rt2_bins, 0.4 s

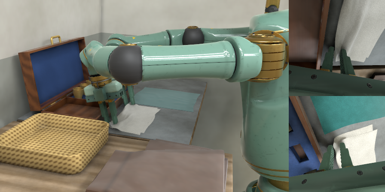R 577 25 20, -26 -5 -96, -94 -19 26, 16. L 532 224 20, -26 -6 -96, -94 -20 26, 16. Base. Camera 13 1074 411, 41 -86 -29, -89 -45 5

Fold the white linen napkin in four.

0 129 128 130 128 128 128 218 130 128 129 128 128 129 218 128 128 128
